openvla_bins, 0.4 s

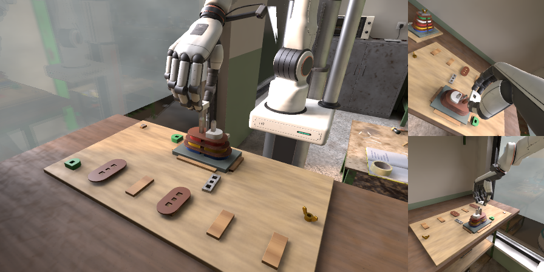R -5 -90 618, -1 89 46, -52 39 -76, 33, tips 22 41 176, 30 95 178, 6 95 178, -18 90 173, -39 94 156. Base. Camera 380, 1 -88 -47

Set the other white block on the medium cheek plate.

128 131 130 127 125 129 33 128 128 128 128 128 128 128 128 128 128 128 128 128 128 128 128 128 128
